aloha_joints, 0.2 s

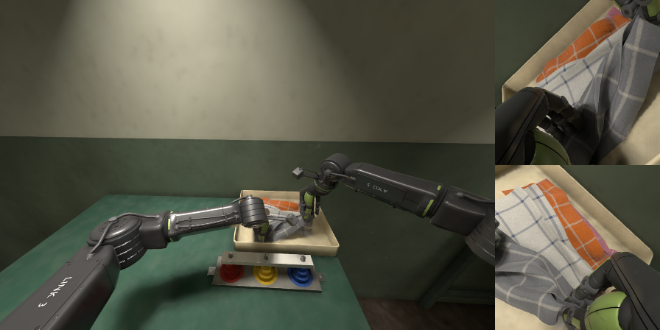R joints 98 38 -97 79 -90 70 -145, 576 -188 885, -30 6 -95, 95 14 -29, 0, tips 18 42 125, 22 54 127, 7 53 127, -12 47 122, -28 49 110. L joints 80 15 -86 91 44 -76 71, 548 -35 824, 3 -3 -100, -98 17 -4, 44, tips 15 -17 124, 21 -76 125, 4 -77 125, -12 -77 122, -28 -79 110. Torso joints 308. Base. Camera 115 2 1308, 90 4 -44, 4 -100 0
[1.388, 0.263, -1.495, 1.594, 0.762, -1.320, 1.231, 0.46, 0.015, -0.017, 0.124, 0.021, -0.076, 0.125, 0.004, -0.077, 0.125, -0.012, -0.077, 0.122, -0.028, -0.079, 0.110, 1.714, 0.669, -1.688, 1.374, -1.574, 1.225, -2.525, 0.00, 0.018, 0.042, 0.125, 0.022, 0.054, 0.127, 0.007, 0.053, 0.127, -0.012, 0.047, 0.122, -0.028, 0.049, 0.110, 0.308, 0.000, 0.000, 0.000]

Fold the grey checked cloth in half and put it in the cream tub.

[1.381, 0.263, -1.498, 1.592, 0.755, -1.314, 1.233, 0.46, 0.015, -0.017, 0.124, 0.021, -0.076, 0.125, 0.004, -0.077, 0.125, -0.012, -0.077, 0.122, -0.028, -0.080, 0.110, 1.714, 0.669, -1.688, 1.374, -1.575, 1.225, -2.525, 0.00, 0.021, 0.081, 0.102, 0.019, 0.028, 0.113, 0.005, 0.039, 0.119, -0.012, 0.047, 0.122, -0.028, 0.049, 0.110, 0.308, 0.000, 0.000, 0.000]
